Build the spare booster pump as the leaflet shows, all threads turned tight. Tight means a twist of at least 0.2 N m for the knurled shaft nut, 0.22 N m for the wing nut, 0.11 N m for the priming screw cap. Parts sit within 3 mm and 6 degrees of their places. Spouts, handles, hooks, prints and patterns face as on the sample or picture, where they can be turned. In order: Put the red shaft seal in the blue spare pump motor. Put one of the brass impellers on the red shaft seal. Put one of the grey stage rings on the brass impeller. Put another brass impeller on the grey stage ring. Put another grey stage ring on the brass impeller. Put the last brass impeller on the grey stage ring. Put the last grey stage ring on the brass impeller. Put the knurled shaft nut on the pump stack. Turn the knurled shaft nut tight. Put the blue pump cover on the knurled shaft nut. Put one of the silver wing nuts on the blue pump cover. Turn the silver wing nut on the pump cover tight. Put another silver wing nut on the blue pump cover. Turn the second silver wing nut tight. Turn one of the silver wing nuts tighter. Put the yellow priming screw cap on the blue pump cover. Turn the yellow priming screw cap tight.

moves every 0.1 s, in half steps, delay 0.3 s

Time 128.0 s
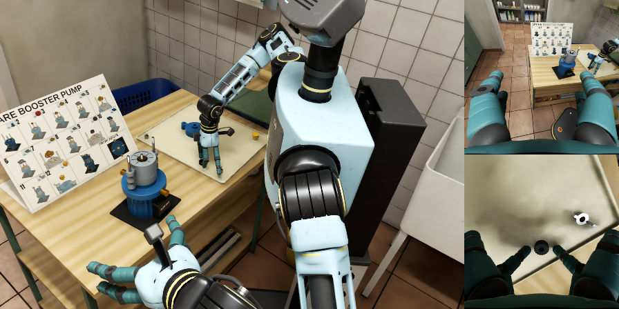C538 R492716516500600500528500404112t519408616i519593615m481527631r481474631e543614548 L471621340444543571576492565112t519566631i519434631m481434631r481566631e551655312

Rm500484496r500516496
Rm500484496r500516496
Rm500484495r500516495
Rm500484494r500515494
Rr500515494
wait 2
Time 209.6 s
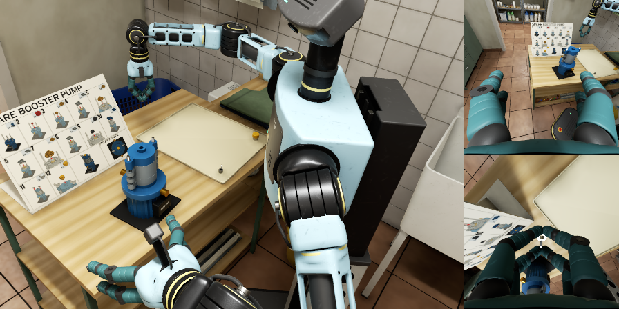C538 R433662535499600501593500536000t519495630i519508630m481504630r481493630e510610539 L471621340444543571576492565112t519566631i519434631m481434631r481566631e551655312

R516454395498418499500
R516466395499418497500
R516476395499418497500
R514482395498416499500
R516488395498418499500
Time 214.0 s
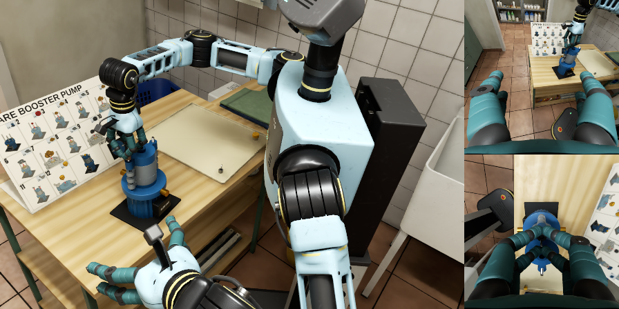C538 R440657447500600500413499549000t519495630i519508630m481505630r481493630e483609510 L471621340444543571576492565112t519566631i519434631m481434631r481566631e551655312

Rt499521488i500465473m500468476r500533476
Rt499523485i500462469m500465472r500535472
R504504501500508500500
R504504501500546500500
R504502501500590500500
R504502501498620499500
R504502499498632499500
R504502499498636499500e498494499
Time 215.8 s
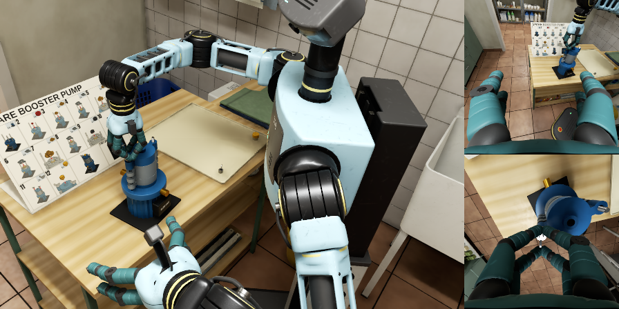C538 R441657446500600500591500542000t520495630i519508630m481503629r481495629e483609510 L471621340444543571576492565112t519566631i519434631m481434631r481566631e551655312

R502502507500638500500m500466472r501533474
R502502505500636500500r500534473
R504502506500630500500
R504502506500590500500
R505502504500546500500
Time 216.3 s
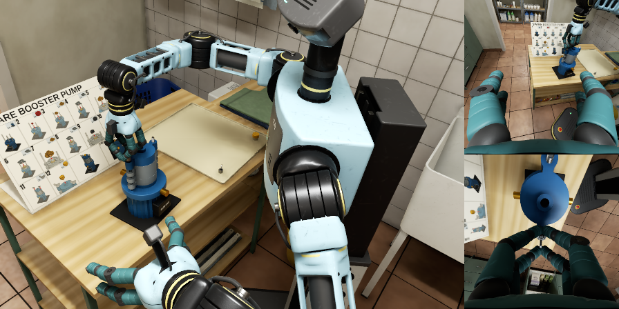C538 R440657446500600500575500434000t520495630i519508630m481504630r481494629e483610509 L471621340444543571576492565112t519566631i519434631m481434631r481566631e551655312

hold
hold
hold
Rt499506498i501477485m500482489r500518489
Rt500494502i500507498m500504501r500490501
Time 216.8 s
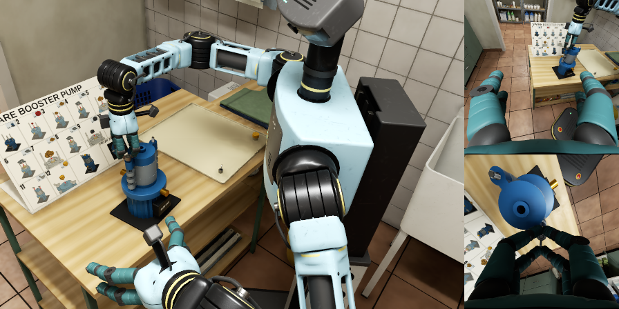C538 R439657446499600500544500410000t520495630i519508630m481504630r481494629e483610510 L471621340444543571576492565112t519566631i519434631m481434631r481566631e551655312

Rt500492503
Rt500492503m500508503
Rt500498501i500509500m500510503r500490501
Rt500504499i500510502m500504502r500489501
Rt499505498m500499499r500493500
Ri500504502m500496498r500497500
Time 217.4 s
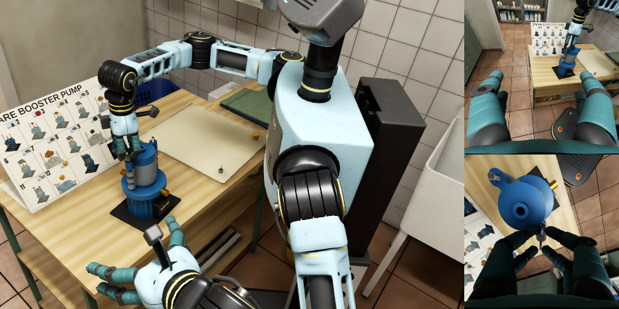C538 R440658446499600500544500410013t520486633i519515628m481510632r481484630e483610510 L471621340444543571576492565112t519566631i519434631m481434631r481566631e551655312

Rt499502499m500497499
hold
Ri500500501m500499500
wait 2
R505498504500452500500
R507494505500402500500
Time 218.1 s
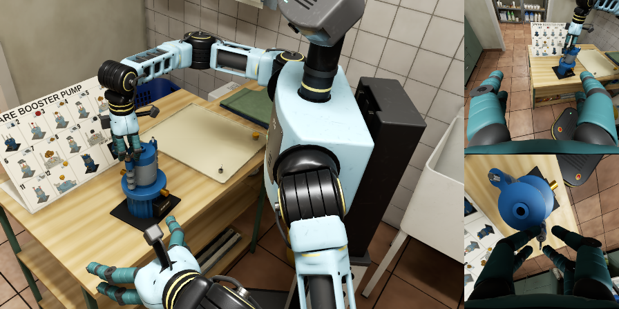C538 R440658446500600500544500410015t519492631i519523631m481509631r481477631e483610510 L471621340444543571576492565112t519566631i519434631m481434631r481566631e551655312

R505488504500366500500
R503484503500356500500
R501480503502356501500
R503480503502356501500
R504484501500354500500
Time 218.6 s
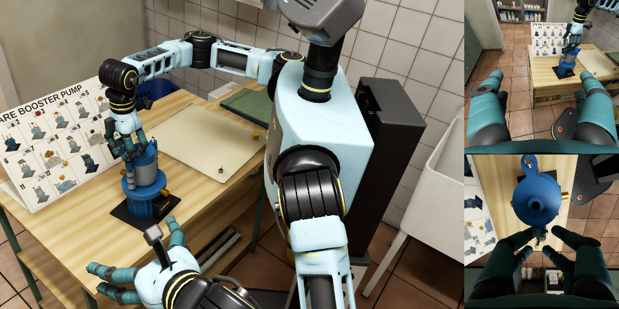C538 R440656446500600500591500459014t519492631i519523631m481509631r481477631e483609510 L471621340444543571576492565112t519566631i519434631m481434631r481566631e551655312

R504490501500354500500
R501496503500354500500
R501498503500354500500
R501500503500354500500
R504500501500354500500
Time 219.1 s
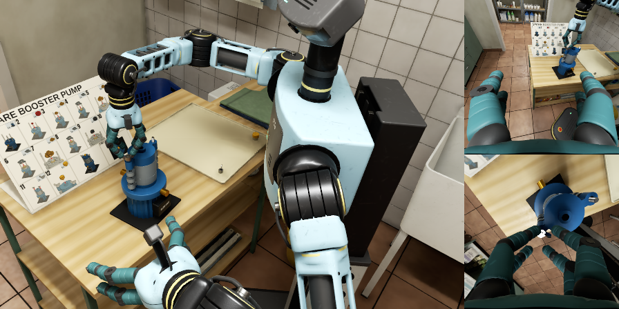C538 R440653446500600500577500564014t519492631i519523631m481509631r481477631e483608510 L471621340444543571576492565112t519566631i519434631m481434631r481566631e551655312

R504500501500354500500
R504500501500356500500
R501508503500356500500e498498499
R501518503500372500500
R501522503500454500500
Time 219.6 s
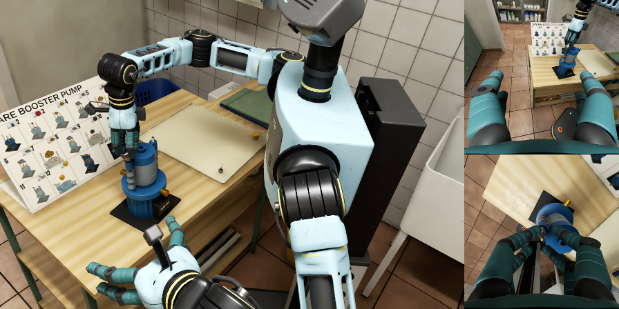C538 R440654446500600500476500597014t519492631i519523631m481509631r481477631e483609510 L471621340444543571576492565112t519566631i519434631m481434631r481566631e551655312

R503522503500548500500
R503514503500614500500
R501508503499638502500
R502502501499644502500
R501500503499646502500m500499500
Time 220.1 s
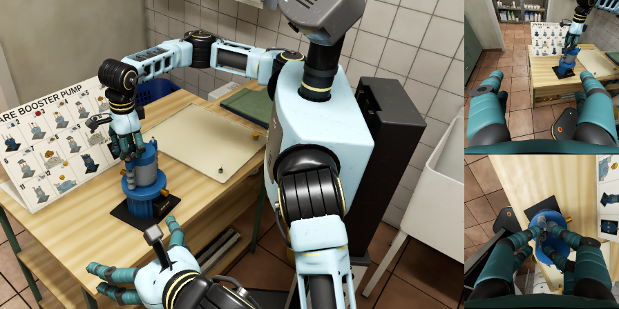C538 R440658447500600501460499592014t519492631i519523631m481509631r481477631e483610510 L471621340444543571576492565112t519566631i519434631m481434631r481566631e551655312

R501500503500646500500t500502500m500498500
R501500503500646500500m500497499
R503500503500646500500t500503499m500496498
R503500503499646502500e501496503
R503500503499646502500t500503498
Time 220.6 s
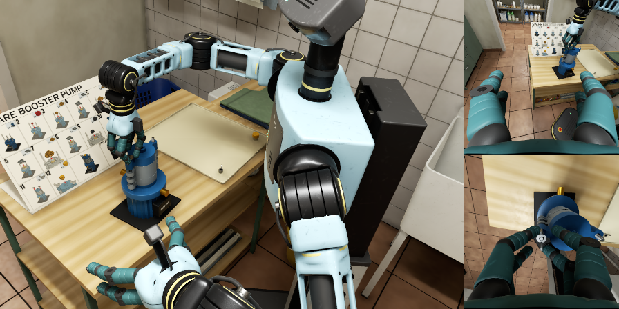C538 R440658446500600500564500577015t519492632i519523631m481508631r481477631e483611510 L471621340444543571576492565112t519566631i519434631m481434631r481566631e551655312

R503498503500646500500
R503498503500646500500
R502498501500644500500
R502500501499644502500
R504498501499630502500
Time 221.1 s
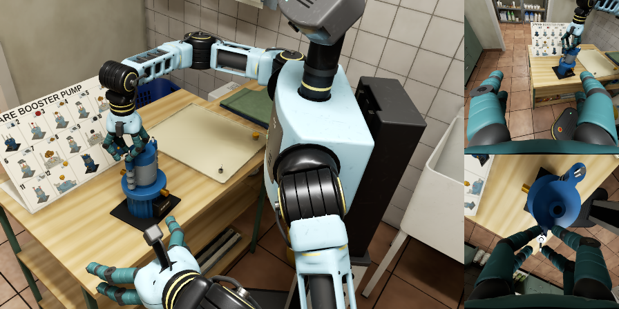C538 R440658447500600501594500465013t518493630i519523631m481506630r481477631e483611510 L471621340444543571576492565112t519566631i519434631m481434631r481566631e551655313

R504496501500548500500
R503492503500452500500
R501488503500386500500
R501484503500362500500t500498501m500502501
R502480501501356498500
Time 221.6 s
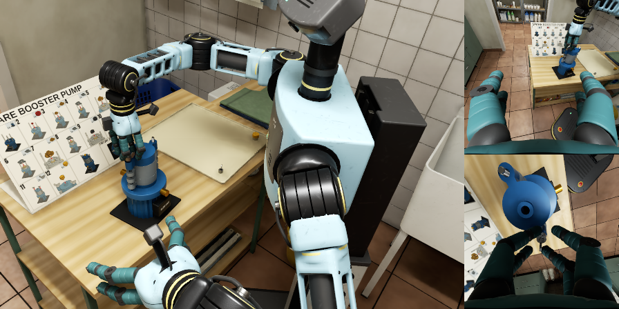C538 R440658447500600501567501425012t519494630i519523631m481506630r481477631e483611510 L471621340444543571576492565112t519566631i519434631m481434631r481566631e551655313

R504478501501354498500
R504484501500354500500
R504492501500354500500
R501498503500354500500
R501498503500354500500
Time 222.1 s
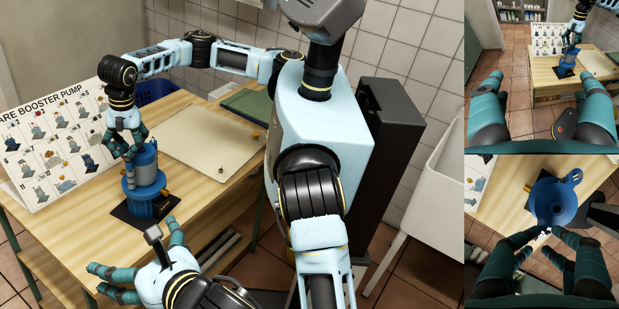C538 R440654446500600500597500524014t519492631i519523631m481507631r481477631e483609509 L471621340444543571576492565112t519566631i519434631m481434631r481566631e551655313

R501500503500354500500
R504500501500354500500
R504500501500356500500
R503500503500356500500
R501508503500354500500
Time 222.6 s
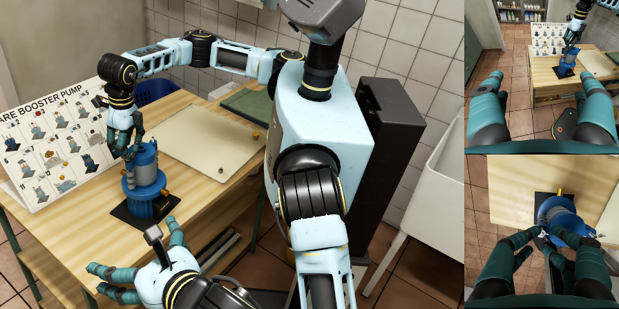C538 R440654446500600501520499598014t519492631i519523631m481508631r481477631e483609509 L471621340444543571576492565112t519566631i519434631m481434631r481566631e551655313

R501516503500362500500
R501516503500404500500
R501508503500452500500
hold
hold
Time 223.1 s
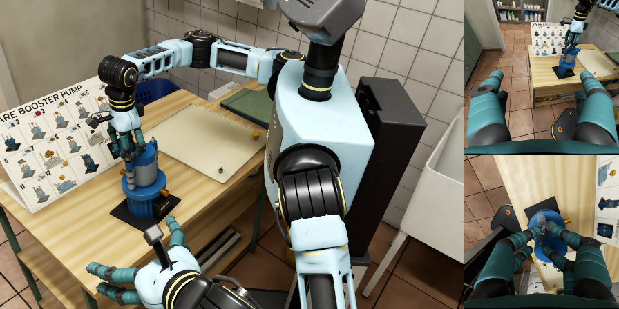C538 R440656446500600501427499568014t519492631i519523631m481508631r481477631e483610510 L471621340444543571576492565112t519566631i519434631m481434631r481566631e551655313

R504498501
R504500501500508500500
R504506501500550500500
R501514503500596500500
R501512503500630500500
R501506503499642502500
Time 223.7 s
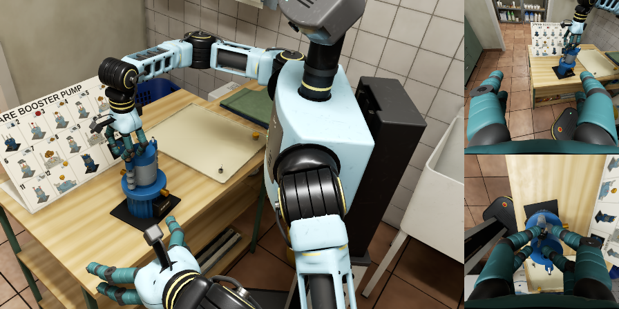C538 R440656446500600501425499566014t519492631i519523631m481508631r481477631e483610510 L471621340444543571576492565112t519566631i519434631m481434631r481566631e551655313

R504502501499644502500e502498505
R504500501499646502500t500501500
R503500503500646500500
R501500503500646500500t500502500m500498500
R501500503499646502500t500503500
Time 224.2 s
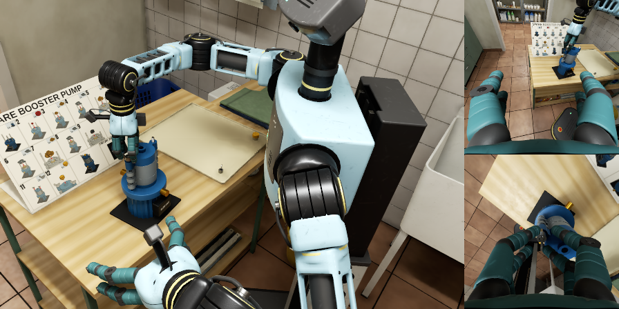C538 R440658446500600501524500597015t519491631i519523631m481509631r481477631e483611510 L471621340444543571576492565112t519566631i519434631m481434631r481566631e551655312

R501500503499646502500t500504499m500497499
R503500503499646502500t500504498m500497499
R503500503498646499500
R503500503498646499500t501502498m500498499
R503498503500646500500t501501498m500500499
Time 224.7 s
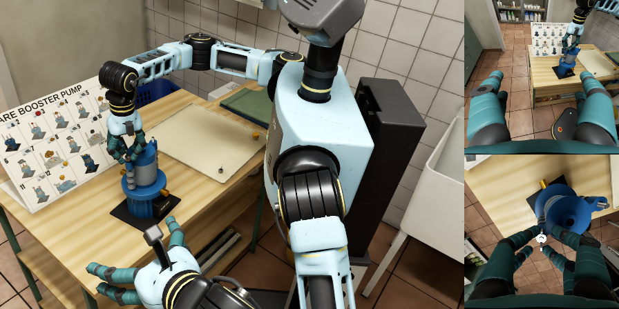C538 R440658446499600501595500531014t518493632i519523631m481508631r481477631e483611510 L471621340444543571576492565112t519566631i519434631m481434631r481566631e551655312

R503498503500646500500t501500499m500501499
R504498501500628500500t500498500m500502499
R502496501500546500500t499498501m500502500
R502492501500452500500t498499502
R502488501500386500500t498500502m500498501
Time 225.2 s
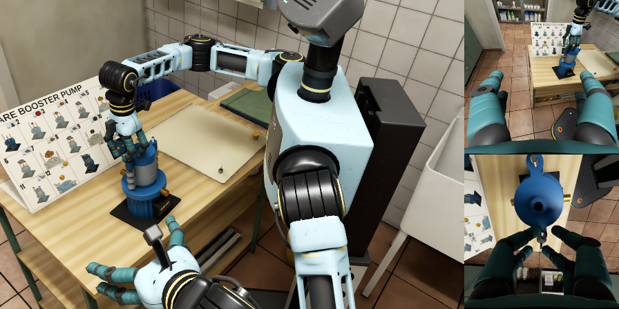C538 R440658447500600500570500428014t519492630i519523631m481508631r481477631e483612510 L471621340444543571576492565112t519566631i519434631m481434631r481566631e551655312

R504484501500362500500t499501501
R504480501500356500500t501501499
R503478503500354500500t501501499
R501484503500354500500
R501492503500354500500
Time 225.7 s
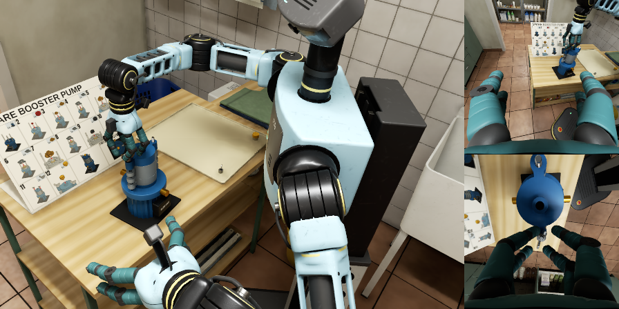C538 R440656446500600500595500469015t517491632i519523631m481508631r481477631e483611509 L471621340444543571576492565112t519566631i519434631m481434631r481566631e551655312

R502496501500354500500
R504498501500354500500
R504500501500356500500
R503500503500356500500
R501500503500354500500
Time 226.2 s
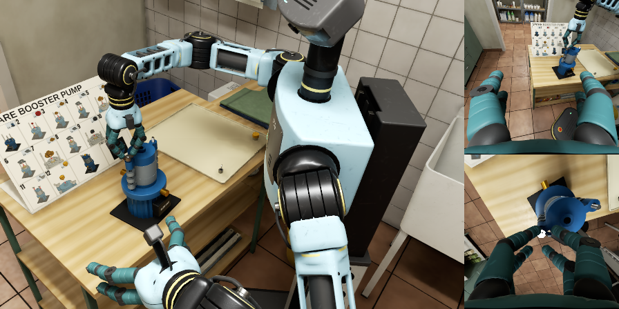C538 R440654446500600500569500572015t518492631i519523631m481508632r481477631e483610509 L471621340444543571576492565112t519566631i519434631m481434631r481566631e551655312

R501500503500354500500
R501508503500354500500
R503518503500370500500e501502503
R503522503500454500500e501502503
R502522501500548500500
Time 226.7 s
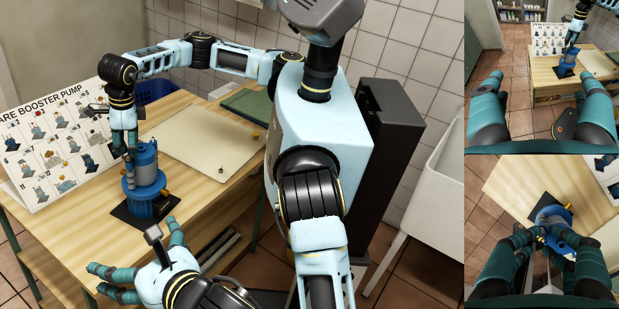C538 R440654446500600500466500594015t518492631i519523631m481508632r481477631e483610509 L471621340444543571576492565112t519566631i519434631m481434631r481566631e551655312

R502514501500614500500
R502508501499638502500m500500499
R501502503499646502500t501501499m500499498
R503500503499646502500t501502499m500497497
R503500503500646500500m500496497
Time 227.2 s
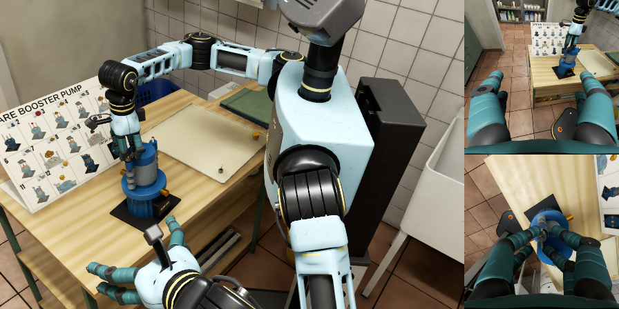C538 R440658446500600501469499595015t518491631i519523631m481509632r481477631e483611510 L471621340444543571576492565112t519566631i519434631m481434631r481566631e551655312

R501500503500646500500t500503499m500495498
R501500503500646500500m500496499
R501500503499646502500
R503498503499646502500
R503498503499646502500
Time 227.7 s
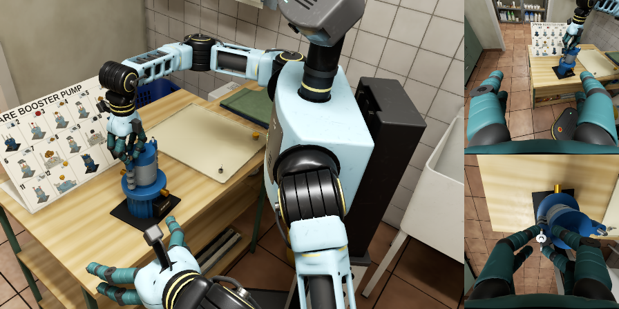C538 R440658446500600501572500569014t519492631i519523631m481507630r481477631e483612510 L471621340444543571576492565112t519566631i519434631m481434631r481566631e551655312

R503498503500646500500
R501500503500646500500
R502500501500646500500
R504500501499638502500
R503500503499596502500t499498501m500504502
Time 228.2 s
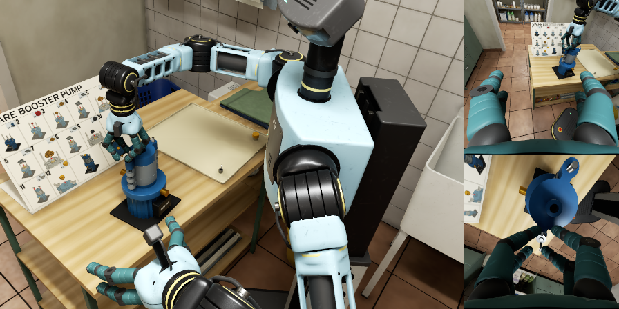C538 R440658447500600501594501465014t519493631i519523631m481506630r481477631e483613510 L471621340444543571576492565112t519566631i519434631m481434631r481566631e551655312

R503498503498548499500t499497501m500505503
Rt499497501m500505503
Rm500502502
Rt500501500m500499500
R502500501500492500500m500497499
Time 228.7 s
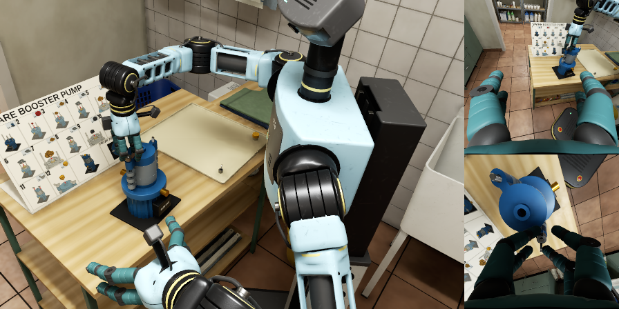C538 R440658447500600500544500410016t518490631i519523631m481510632r481477631e483614510 L471621340444543571576492565112t519566631i519434631m481434631r481566631e551655312

R502496501500450500500m500497498
R501494503500404500500
R501488503500370500500
R501484503500358500500t501501500
R504480501500356500500
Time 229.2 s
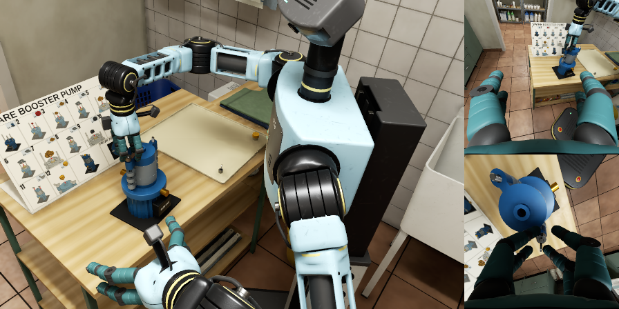C538 R440658446500600500558500419015t518491631i519523631m481508632r481477631e483614509 L471621340444543571576492565112t519566631i519434631m481434631r481566631e551655312

R504478501500354500500
R504484501500354500500
R502490501500354500500
R501498503500354500500
R501500503500354500500
